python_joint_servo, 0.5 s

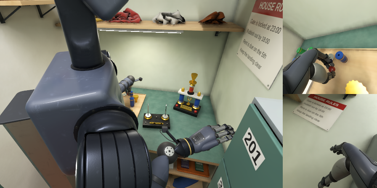R joints -11 13 -38 128 -70 -45 63, 469 -83 1138, 84 -2 -54, 54 -2 84, 96, tips 15 -12 123, 21 106 124, 4 106 125, -13 107 122, -28 104 102. L joints 1 30 44 65 -11 -65 59, 279 744 869, 0 0 -100, 18 -98 0, 12, tips 15 -33 124, 24 -59 125, 6 -61 125, -10 -43 56, -22 -41 51. Torso joints 879. Base. Camera 78 -361 1602, 24 80 -55, 96 -29 -1
right.servo_j([-0.186, 0.223, -0.668, 2.238, -1.226, -0.785, 1.105])
right.gripper.move(0.096)
right.move_thumb(0.015, -0.012, 0.123)
right.move_index(0.021, 0.106, 0.124)
right.move_middle(0.004, 0.106, 0.125)
right.move_ring(-0.013, 0.107, 0.122)
right.move_little(-0.028, 0.104, 0.102)
left.servo_j([0.013, 0.515, 0.770, 1.131, -0.193, -1.140, 1.029])
left.gripper.move(0.012)
left.move_thumb(0.015, -0.033, 0.124)
left.move_index(0.024, -0.059, 0.125)
left.move_middle(0.006, -0.061, 0.125)
left.move_ring(-0.010, -0.043, 0.056)
left.move_little(-0.022, -0.041, 0.051)
torso.move(0.879)
base.move(0.000, 0.000, 0.000)

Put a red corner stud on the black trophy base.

right.servo_j([-0.186, 0.223, -0.668, 2.236, -1.226, -0.784, 1.107])
left.servo_j([-0.081, 0.430, 0.723, 1.479, -0.142, -1.306, 0.949])
left.gripper.move(0.000)
left.move_thumb(0.017, -0.047, 0.120)
left.move_index(0.022, -0.052, 0.123)
left.move_middle(0.006, -0.054, 0.122)
left.move_little(-0.021, -0.041, 0.051)
